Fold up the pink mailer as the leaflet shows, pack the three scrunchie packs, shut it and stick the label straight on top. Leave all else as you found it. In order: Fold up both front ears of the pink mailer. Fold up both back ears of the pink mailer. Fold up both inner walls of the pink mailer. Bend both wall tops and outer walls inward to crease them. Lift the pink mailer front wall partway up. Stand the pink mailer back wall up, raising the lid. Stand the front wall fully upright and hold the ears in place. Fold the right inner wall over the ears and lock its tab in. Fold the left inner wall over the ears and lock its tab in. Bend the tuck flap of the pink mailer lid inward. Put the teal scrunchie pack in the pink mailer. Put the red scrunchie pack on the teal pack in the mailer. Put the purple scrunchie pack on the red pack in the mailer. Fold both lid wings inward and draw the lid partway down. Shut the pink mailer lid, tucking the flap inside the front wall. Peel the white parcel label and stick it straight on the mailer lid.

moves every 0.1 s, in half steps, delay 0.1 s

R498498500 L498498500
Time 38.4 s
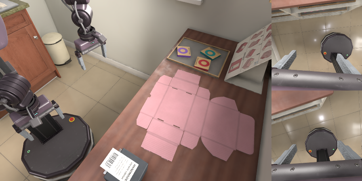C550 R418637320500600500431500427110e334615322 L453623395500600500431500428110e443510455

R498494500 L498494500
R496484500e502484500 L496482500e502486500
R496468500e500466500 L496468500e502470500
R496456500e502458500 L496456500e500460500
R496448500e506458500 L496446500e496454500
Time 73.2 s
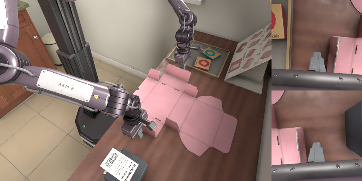C550 R505665324519598491445503416000e421565325 L568665420515598486446497416000e529564494

R516520526 L482520474
R512504523 L482504478
R509500523 L480502479
R506494513 L484498482498502501500
R503486505 L487490487
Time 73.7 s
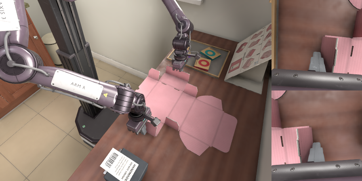C550 R509669329519598491445503416000e426569330 L566669415516598487446498416000e527568488

R505476509 L490476487
R506466513 L490466487
R510460520 L485460483
R514460527 L481458476
R521460534 L479460469
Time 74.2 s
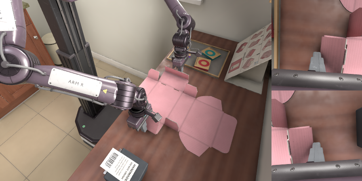C550 R510662330518598490445502417000e424568328 L564662413517598488446499416000e528567489

R524466539 L475466463
R527474544 L471474457e504500479
R528484546 L469482453
R528494546 L469492453
R521494531e523504507 L477492467
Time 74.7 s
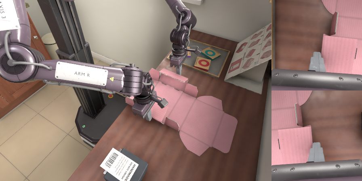C550 R515654339519598491445503416000e428568330 L558655404516598487445498416000e528566486

R514490522 L485490479
R503492512
R489500493 L504500514
R479508473 L514508531
R475516463 L520516537
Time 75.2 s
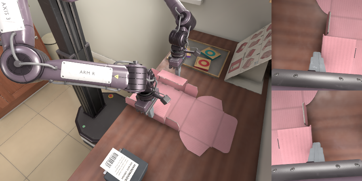C550 R517654341519598491445503416000e430569331 L557654403516598486446497416000e528568484

R477522467 L521520534
R477518470 L521518534
R477506470 L520508532
R474480465 L523480538
R473458463 L524458539
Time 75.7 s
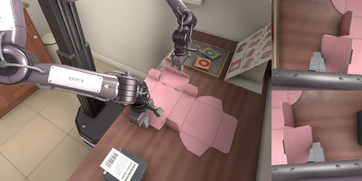C550 R511657331519598491445503416000e425567328 L563658412515598486445497416000e528566490

R481468476 L514468527
R493490492
L498498501
hold
R493500504499500498500 L497492502499504498500
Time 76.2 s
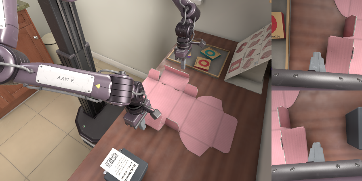C550 R508652327519598491445503416000e421564325 L566653416516598486446497416000e529564495

R469502514498500492500 L486460504497524499500e511478519
R443506525497502483500 L473428502496548498500e519464531
R432508530496502479500 L463426485495558496500
R432508530496502479500 L456446466495558499500
R436508534499502482500 L455466450495560499500
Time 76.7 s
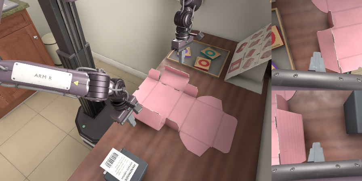C550 R496654332531594489445508417000e406561323 L560639414511597478419496441000e532558501

R443508537500500484500 L454484439495560499540
R448508546499500487500e461476498 L453502435495558499540
R452506552498500492500 L451518434496558498540
R456506559499500494500 L449528432495560496540
R462508565 L448534433493560497540
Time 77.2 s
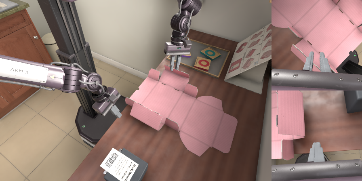C550 R481656344541590487446513417000e391554322 L547639396498596471400496495023e534559491

R473508568 L448540433495556499540
R486510569 L451544434495552499531
R499512568 L454556437495544499500
R511514568 L455568438496534498500
R521514569 L457576442496528498500
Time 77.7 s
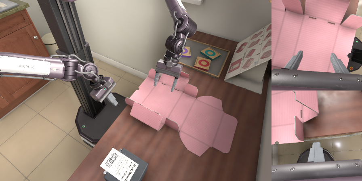C550 R477659363542590488446514417000e390560328 L533653378484594471410498543076e533563470

R528512565e535546530 L461576447497522499500
R525506537 L477558470499510498500
R519502507 L493538492499502498500
R513500494 L500526504
R511498495 L500520507
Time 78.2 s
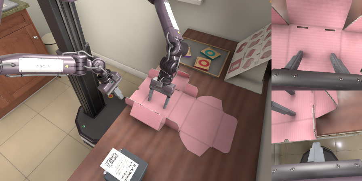C550 R483662373542590487446514417000e396569334 L527668368481594471416500555076e524566451

R512494493 L500522507
R514490489501500502500
R515484491503500505500
R515480491504500507500
R519476489504498507500
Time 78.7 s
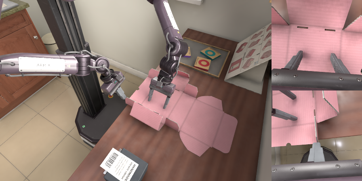C550 R486659371541591489446514417000e396569333 L527668368481594471416500555076e523566450

R526472484505498509500
R534472479506500510500
R542474472506500510500
R546482467507498512500e538526519
R549490465508498514500
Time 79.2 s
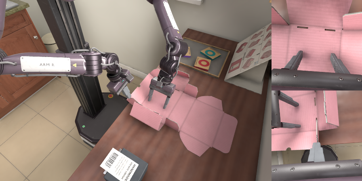C550 R495651365531595496446514417000e401573337 L527668368481594471416500555076e523566449

R549500465508500514500
R546508467507500512500
R539514472507498512500
R529514478506498510500
R516512488504498507500
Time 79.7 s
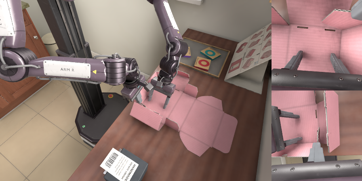C550 R506651358521598503446514417000e416578341 L527668368481594471416500555076e523566450

R504508495
R485498507496502498500
R476488515493502492500
R512470497495500491500
R563458469495500496500
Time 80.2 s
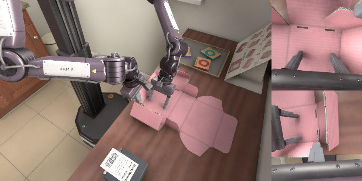C550 R504649359523597500446513417000e413578341 L527668368481594471416500555076e523566450

R594468450491502496500
R598486442487502494500
R596496439486502492500
R596500435486500492500e571474482
R595506433489500493500e576468486
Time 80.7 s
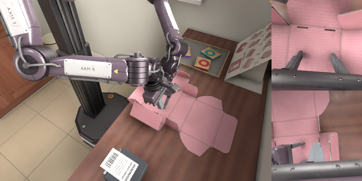C550 R532643342529595489446507416000e434574339 L527668368481594471416500555076e523566450

R594512436491502494500e582468499
R585526444
R570542453
R542568470
R517584485
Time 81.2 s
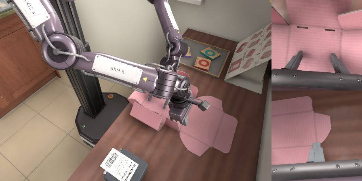C550 R552651328531594486445505417000e453567341 L527668368481594471416500555076e523566450

R493564500
R482530509
R477508509
R484494508
R485490509498500501500
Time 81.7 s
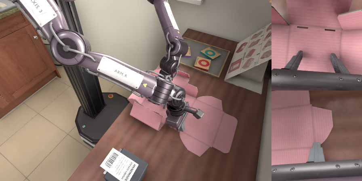C550 R550661329532594485445505417000e455568345 L527668368481594471416500555076e523566450

R482486513497498502500
R476484515497498502500
R474482516497500502500
R471478518494500501500
R466478521495500503500
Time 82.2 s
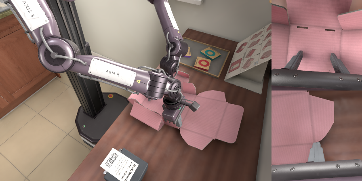C550 R546654332532593480445502416000e446571341 L527668368481594471416500555076e523566450

R460486527494500506500e471506487
R459492532493498504500
R457498533493498504500
R459502532496500505500
R460508531496500505500
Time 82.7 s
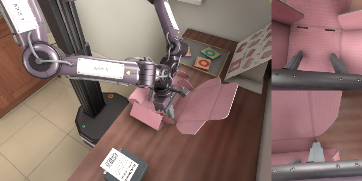C550 R536649339531591474445495417000e437573338 L527668368481594471416500555076e523566450

R464514529496500505500
R468518524498500504500
R474520518497498502500
R480522512
R486520508499500503500
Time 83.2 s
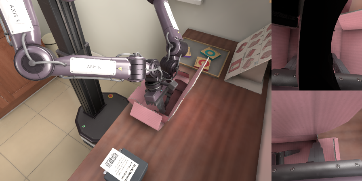C550 R529651345530590470446491417000e433574337 L527668368481594471416500555076e523566450

R492516502
hold
hold
L503482524512500493460
L507442542524500485460e534480533
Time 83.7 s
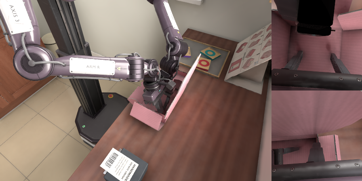C550 R528652346530591470445490417000e432574337 L527668368482594472416500555076e523566450

L507414550525500483460e541470533
L504414563525500483500e537472529
R496512500 L501426574524498485464
L502438581520498488500
L508458586515500491500e533468543
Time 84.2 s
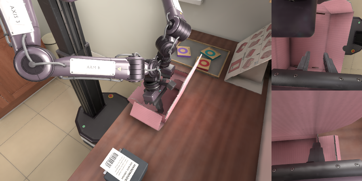C550 R528652345530591470445490417000e432574337 L528647387497600496416500554036e534560462

L515478594510500494500e541456552
L522500597e530468568
L524514589e512486574
L514522554e501498544
L505522516
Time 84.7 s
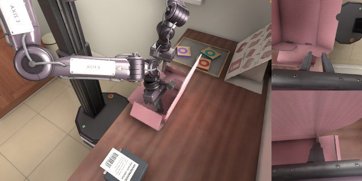C550 R528652346529591470445490417000e432574337 L533646409500600500416500554026e540553477

L507516496
L510508489
L515506486
L523508484
L526512484
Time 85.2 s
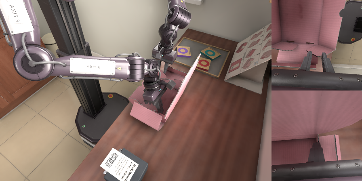C550 R528652346530591470445490417000e432574338 L536649407500600500416500554026e540553476

L526514484
L524518485
L522518486
L520520488
L520522488
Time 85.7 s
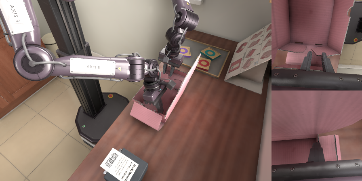C550 R528652346530591470445490417000e432574338 L543650402500600500416500554026e540553471

L519524489
L518524491
L513522494
L506518499
L496514498
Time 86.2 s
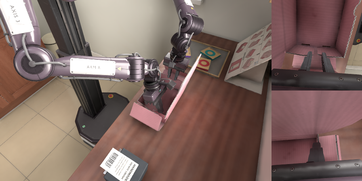C550 R528652346530591470445490417000e432574337 L549654398500600500416500554025e539553465

L491512494
L491512494
hold
hold
hold
R499496498
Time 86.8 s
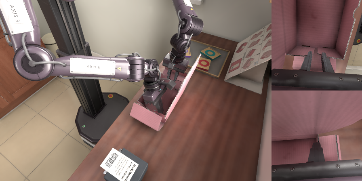C550 R528652346530591470445490417000e432574337 L548654397500600500416500554025e538554464

R496478498
R485446498505500497500
R471420494512500493540e450506495
R458426486524500485540
R450450476534500479540
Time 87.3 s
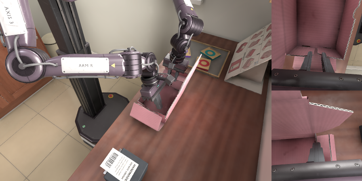C550 R525641345532591474445495416000e425575337 L548654397500600500416500554025e538554464

R449480470544500473540
R451504466551500469540
R461532463552498466540
R470556462550498467532
R483570475547500469500
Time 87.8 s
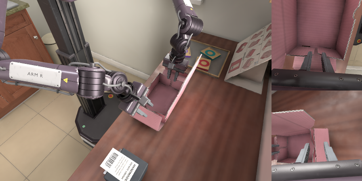C550 R512638336555583512451544424045e399569333 L548653397500600500416500554025e539554464

R498576492542500472500
R517560513526500482500
R533538524
R534526526
R527518521499500503488
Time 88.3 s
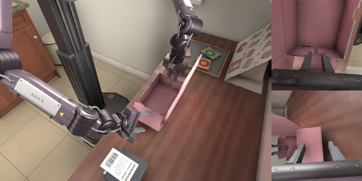C550 R514655336570563534463573442063e406575338 L548653397500600500416500554025e538554464

R519504516498500501500
R513492513496502500500
R510484517491506501500
R510480520487508501500
R514480522483508499500
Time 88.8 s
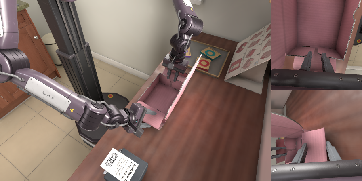C550 R519655339570564531461570440051e406577340 L548654397500600500416500554025e538554464

R516482523481508500500
R518484526483506503500
R519486528484504508500
R520492530481500511500
R522496529480500512500
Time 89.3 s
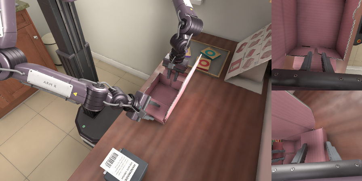C550 R523651345569570515455559432051e403578345 L548654397500600500416500554025e538554464

R515502521476500515500
R511508514471500518500e528504499
R505512509469500519500
R503516505470500520500
R500520504472500519500
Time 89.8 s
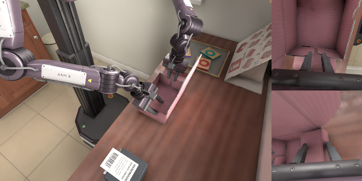C550 R526652350558582496448533421051e409580346 L548654397500600500416500554025e538554464

R501522502473500517500
R498524501474500518500
R499522503477500516486
R499522498485500509500
R496522493495500503490
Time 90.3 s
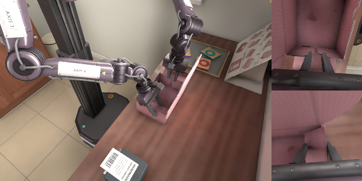C550 R526657351543587474445502416051e419581346 L548654397500600500416500554025e538554464

R493520492500500500490
R493520492500500500490
R491518489500500500490
R491516489500500500467
R493510492
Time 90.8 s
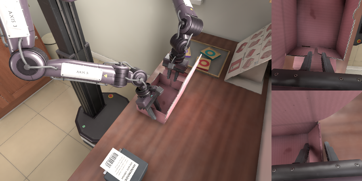C550 R525663348542586472445500416041e420581346 L548654397500600500416500554025e538554464

hold
hold
R500504500
R501518502
R501532502
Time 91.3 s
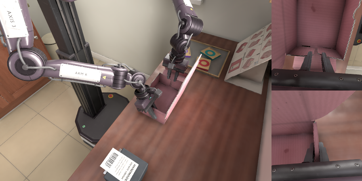C550 R524664347542586472445500416011e420581346 L548654397500600500416501554025e538554464

R501540502
R499542503 L498514504
R499544503
R499548503
R501544502
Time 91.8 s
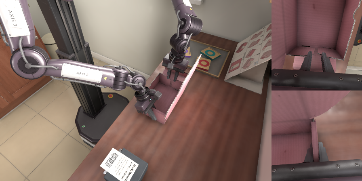C550 R524667347541587472445500417010e421581347 L548653397501600499416501554025e538554463

R501542502
R501532502
R501520502
R502510503
R504504502e502496492
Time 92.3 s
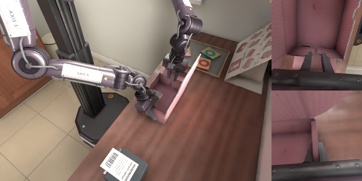C550 R524667347540587473445499417010e421581347 L548654397500600500416501554024e538554464

Re503494493
hold
R504502502
L499512505
L499510505
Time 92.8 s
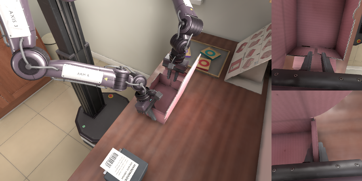C550 R524667347540588473445499417010e421581347 L548654397500600500416500554024e538554464

L499498505
L499480505499500498500
L500448507489496486500
L501420509477492474536
L502426515475480482500
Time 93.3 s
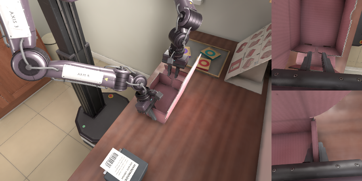C550 R524667347540588473445499416010e421581346 L548646397508600494415509552026e540552469

R501504502 L507448519475468501500
L514470519476460519500e499488564
L519482519478454530500e497490556
L519486519478452532500
L518488522478452532500
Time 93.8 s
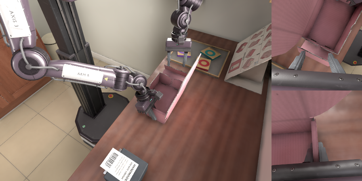C550 R524667347540588473446499416010e421581346 L552635403503597475402507516062e541548490

L518494522476452533500
L518502522476452533500
L517514520479452534500
L517526520479452534500
L514532519476452533500
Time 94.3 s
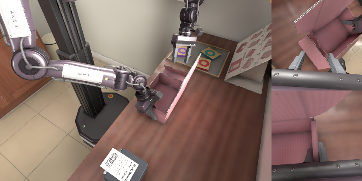C550 R524667347540588473446499416010e421581346 L557636408489587453408474472062e536549505

L515534521478452532500
L514536519478450532500
L514536515478450532500
L509544506478452532500
L500550493477454531500
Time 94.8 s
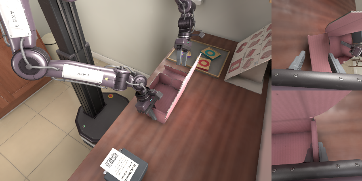C550 R524667347540588473446499416010e421581346 L562647413493569428448436444062e525558512

L494546475485468521500
L492536460
L493526458
L493520465502500499488
L492506475e505506481
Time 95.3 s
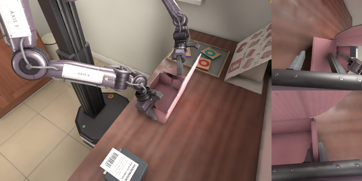C550 R524667347540588473446499416010e421581346 L561657405497564423462428442062e522566505

L490494483501498497500e502498496
L492484486502496492500
L489482486504494488500
L486480481507492484500
L484482477508490483500
